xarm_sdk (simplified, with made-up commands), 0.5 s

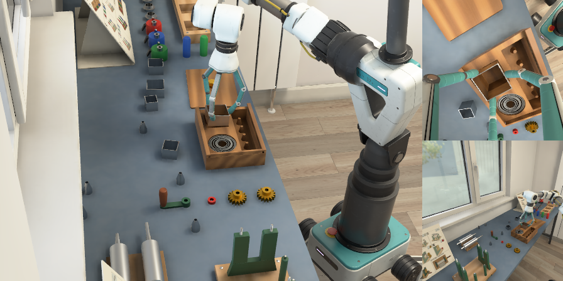R 422 -293 83, 11 4 -99, -9 100 3, 63, tips 0 -39 199, 29 17 199, -35 21 199. Base. Camera 1342 974 1287, -44 -62 -64, -83 56 3
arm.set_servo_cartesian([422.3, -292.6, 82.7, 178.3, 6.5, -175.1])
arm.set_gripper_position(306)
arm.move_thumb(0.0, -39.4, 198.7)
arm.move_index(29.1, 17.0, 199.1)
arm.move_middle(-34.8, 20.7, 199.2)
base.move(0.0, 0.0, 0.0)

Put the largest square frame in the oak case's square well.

arm.set_servo_cartesian([426.4, -290.6, 59.2, 180.0, 0.0, -175.0])
arm.set_gripper_position(232)
arm.move_thumb(0.0, -25.4, 196.4)
arm.move_index(17.9, 9.5, 196.7)
arm.move_middle(-18.5, 6.3, 195.2)
base.move(0.0, -0.1, 0.0)
